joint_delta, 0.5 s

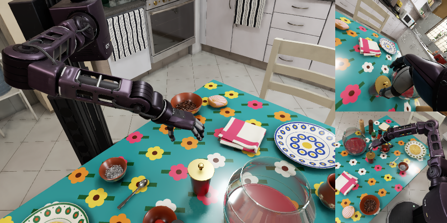R joints 27 100 -47 100 108 -29 -15, 424 -456 218, 7 3 -100, 98 17 8, 60, tips 12 3 104, 18 76 106, 3 76 105, -11 76 102, -22 76 91. Torso joints 688. Camera 417 -933 693, -6 78 -62, 100 2 -8

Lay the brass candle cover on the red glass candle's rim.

R497567475583506545539501t500500500i500501500m500500500r500500500l500501500
